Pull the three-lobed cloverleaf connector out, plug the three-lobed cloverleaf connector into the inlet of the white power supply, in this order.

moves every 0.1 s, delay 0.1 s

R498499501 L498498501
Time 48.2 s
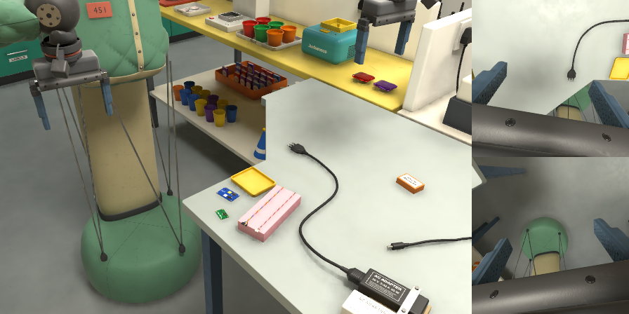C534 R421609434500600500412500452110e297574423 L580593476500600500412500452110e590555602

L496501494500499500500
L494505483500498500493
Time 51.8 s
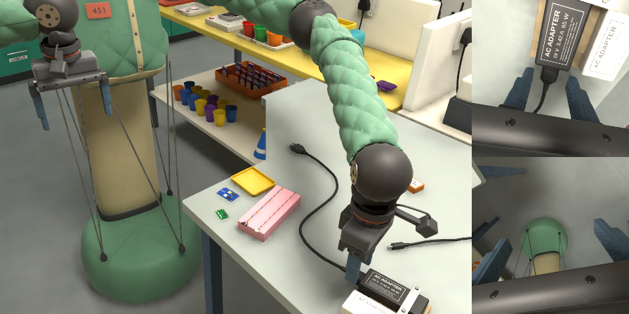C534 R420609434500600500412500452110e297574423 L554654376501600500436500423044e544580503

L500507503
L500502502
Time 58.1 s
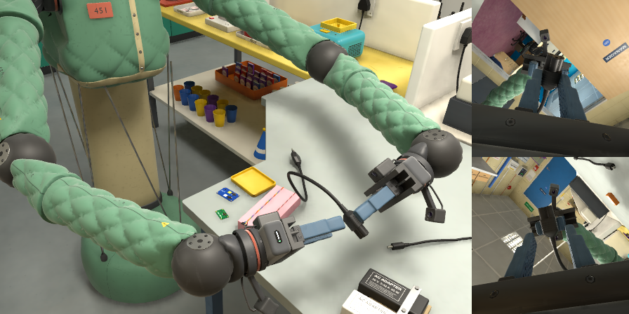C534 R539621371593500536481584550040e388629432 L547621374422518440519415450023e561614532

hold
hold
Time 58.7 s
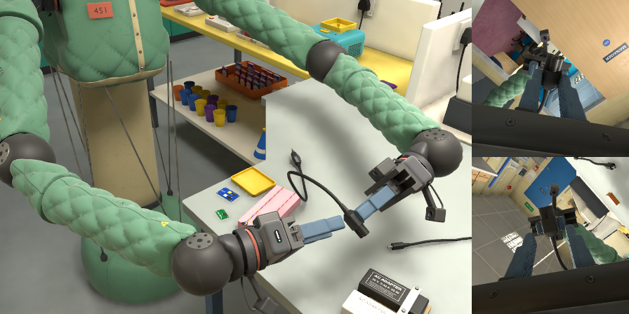C534 R539621371593500536481584550040e388629432 L547620374422518440519415450023e561614532

hold
hold
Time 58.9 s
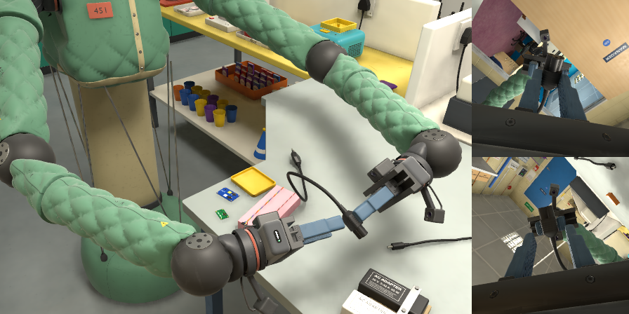C534 R539621371593500536481584550040e388629432 L546620374422518440518415450023e561614532

hold
hold
R505497504500500499500
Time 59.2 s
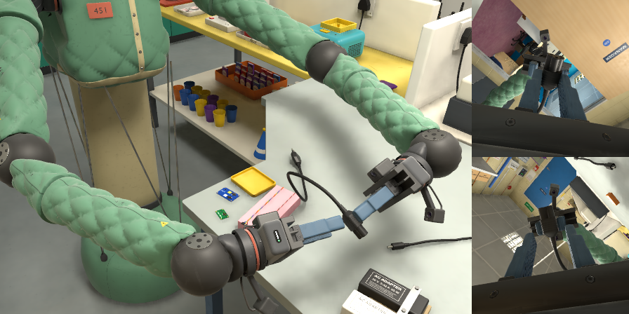C534 R539621371593500536481584550040e388629432 L546620374422518440518415450023e561614532

R511496506500500499496
R514496507
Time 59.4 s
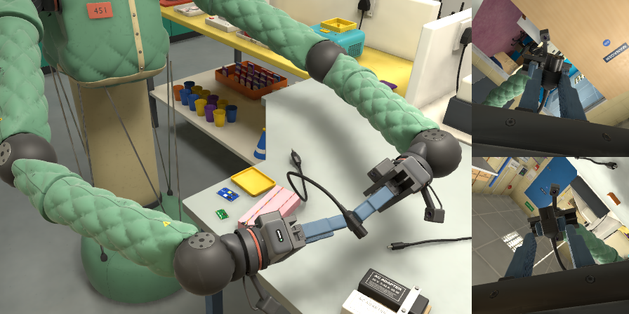C534 R540621372593500536481585550040e389629432 L546620374422518440518415450023e561614532

R512497506
R507498504
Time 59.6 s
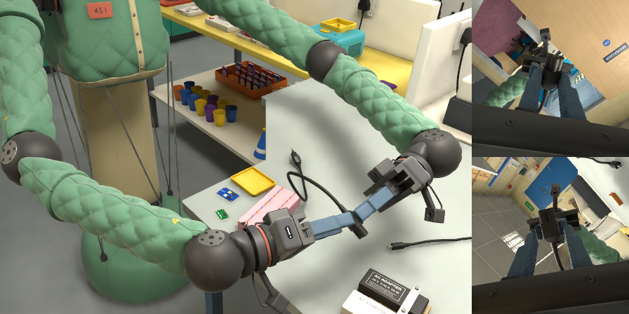C534 R544620373593500536481585550036e392628433 L546620374422518440518415450023e561614532

hold
R497497500
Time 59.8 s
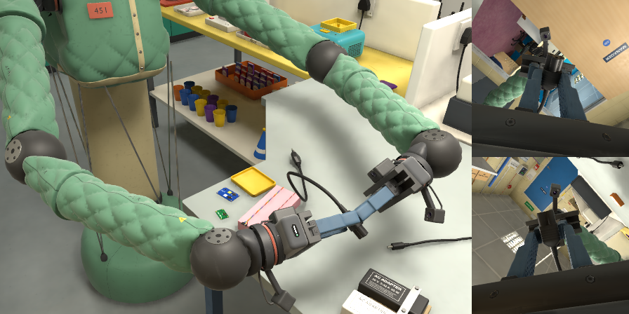C534 R545621373593500536481585550036e394628433 L546621374422518440518415450023e561614532

R497497501499500499464
hold
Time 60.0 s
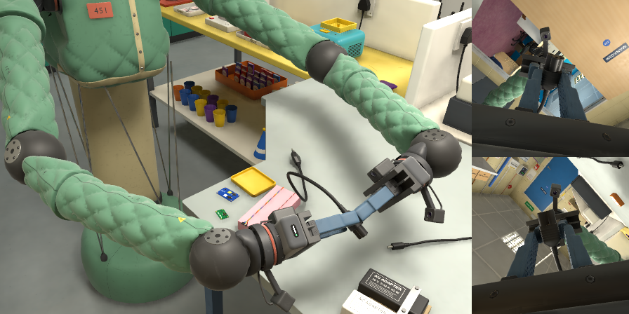C534 R545620373593499536481585550036e393628433 L546620374422518440518415450023e561614532

R499498501500500500500
hold
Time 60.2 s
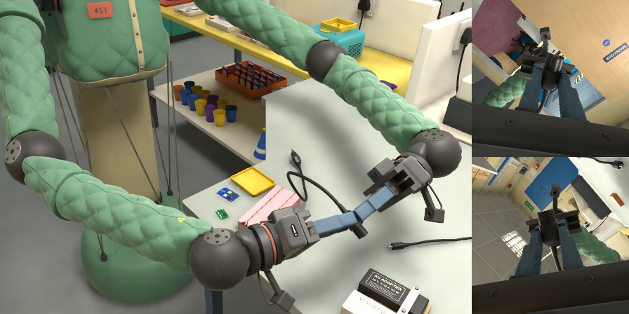C534 R545620373593499536482585549023e393628433 L546620374422518440519415450023e561614532

L498498501500500500500
hold
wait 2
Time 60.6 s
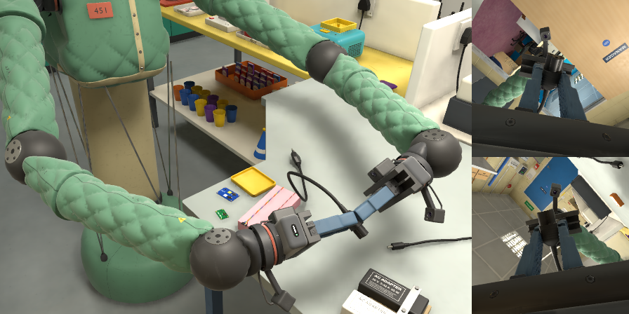C534 R545620373593499536482585549023e394628433 L546620374422518440519415450023e561615532

L498498501500500500521
hold
hold
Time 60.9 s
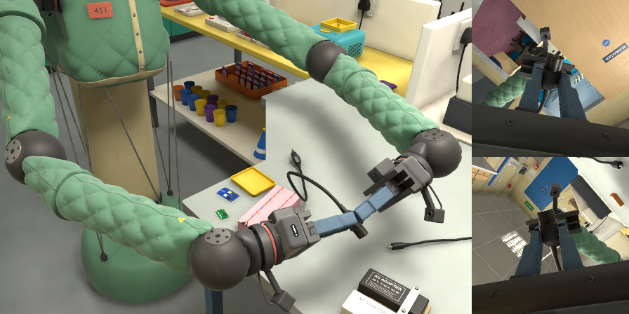C534 R545620373593499536481585549023e394628433 L546620374422518440519415450024e561615532

hold
L502497503
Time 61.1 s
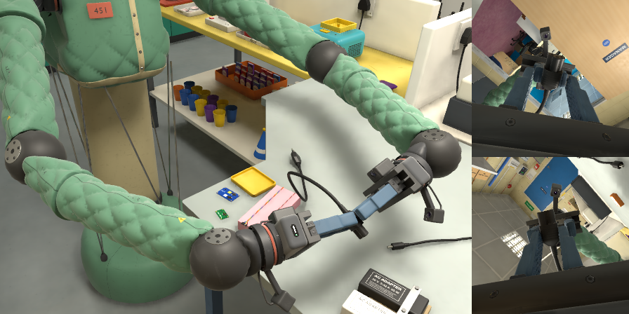C534 R545620373593499536482585550023e394628433 L546620374422518440519415450044e561615532

L508495508
R498499501498499501500 L516493514500500499500
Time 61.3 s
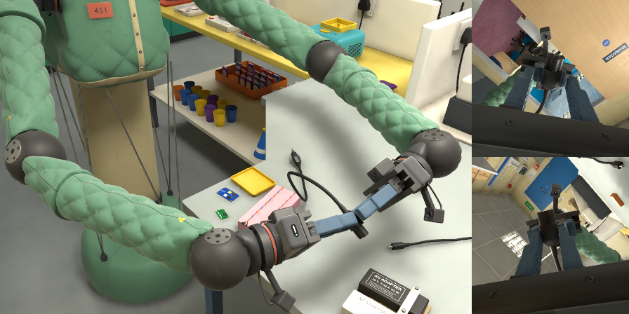C534 R545620373593499536482585550023e394628433 L547620374422518440519415450044e561615532

R497502501495498503500 L522491519500500498500
R497506501490497506500 L524488521502500495500e508485503
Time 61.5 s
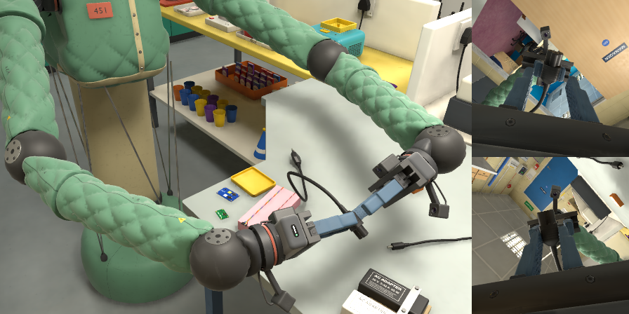C534 R545621373593500536481585549023e394628433 L550619377422518440519415450044e563614535

R495510501486495508500 L525486521504500490500
R494511502485494509500 L525482520504500487500
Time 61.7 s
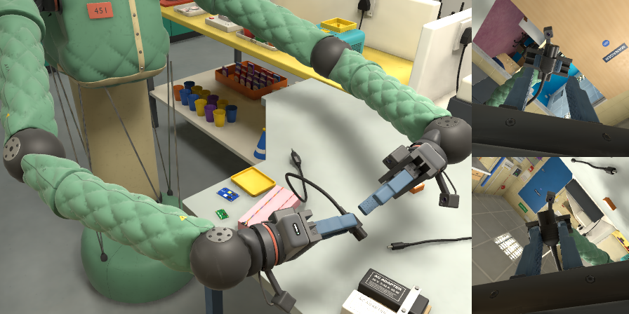C534 R545622374592506538477588542023e394625432 L555618381423521440516415449044e566612538

R494511501484494510500e516471495 L524482520505500486500
R495512501484495510500 L524483520505501486500
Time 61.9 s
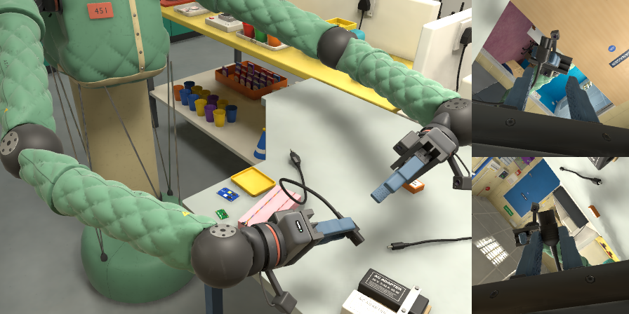C534 R544625374590516541470590531023e394622430 L561615385425530441508416447044e570606542

R495510500484495510500 L524483521505501486500
R495512501484495510500 L521485518504500488500
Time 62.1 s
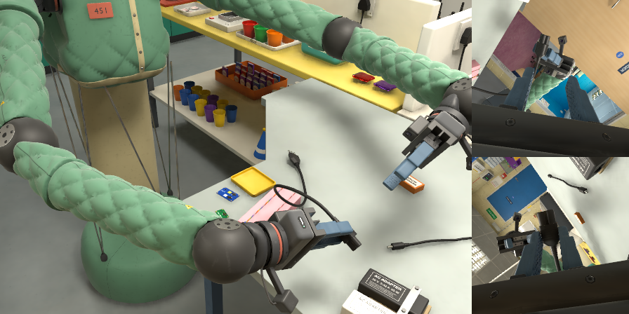C534 R543628374587527541462590520023e393617428 L567611389429540442500417444044e573600545

R495511500484494510500 L516487514503500491500
R495511500483494510500 L509492508503500494500
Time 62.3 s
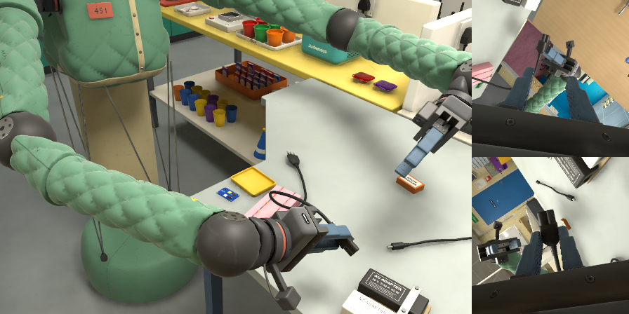C534 R543631374583538541455589508023e394613427 L572608393432548444492419441044e576596548

R494511500484495509500 L503496503
R494511499484495509500 L499498501
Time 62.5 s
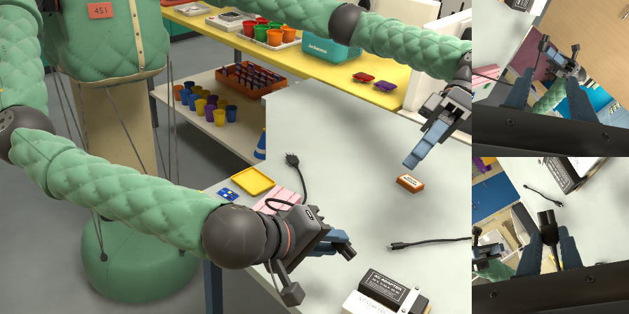C534 R542633374579546540450587498023e394609426 L574607395434551445489421440044e577593549

R494512499484494510500
R495510500483494510500
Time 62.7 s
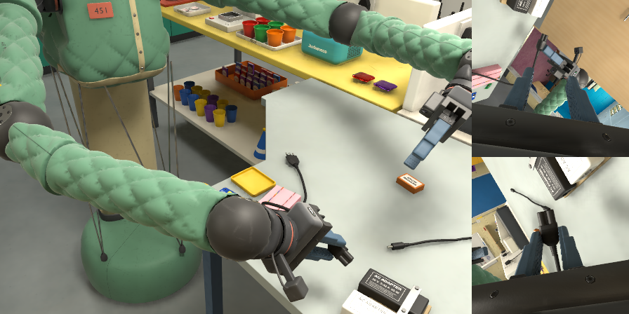C534 R541637373573558536444581483023e394607425 L574607395435552445488422439044e577593549

R494510499483495510500
R494510498484495509500 L498497501
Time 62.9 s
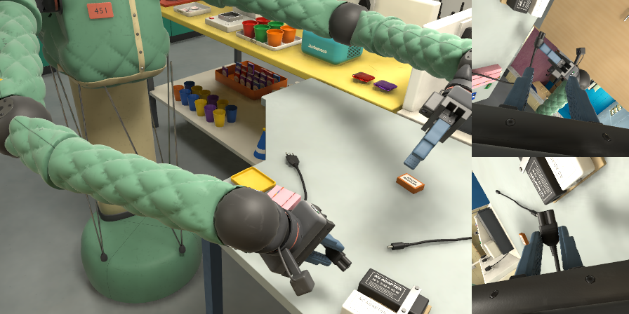C534 R541639373568565533440576474023e395603425 L574607395435552445488422439044e577593549

R494510498484494509500
R494510499484494510500
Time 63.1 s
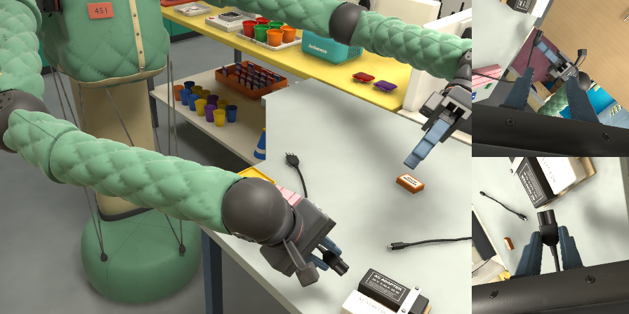C534 R540641373562573527436568463023e395600424 L574607396435552445488421439044e577593549

R494509498484495510500
R495510499483495510500
